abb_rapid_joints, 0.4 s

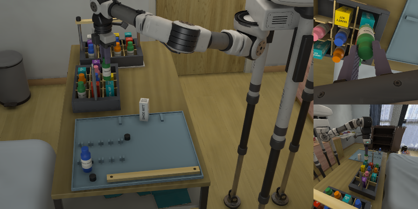R joints -37 110 90 87 -110 -91 -77, 785 -80 211, 0 0 -100, -45 89 0, 23. Torso joints 628. Base. Camera 747 1297 959, -10 -81 -58, -99 12 0
MoveAbsJ [-37.2,110.5,89.7,87.4,-110.3,-91.2,-77.4], vmax, fine, tool0;
g_MoveTo 22.5;
Set_torso [628.2];
Set_base [0.0,0.0,0.0];

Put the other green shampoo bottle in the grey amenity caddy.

MoveAbsJ [-31.9,109.3,89.5,86.5,-109.2,-91.7,-99.3], vmax, fine, tool0;
g_MoveTo 19.9;
Set_torso [630.0];
Set_base [-0.2,0.2,0.0];
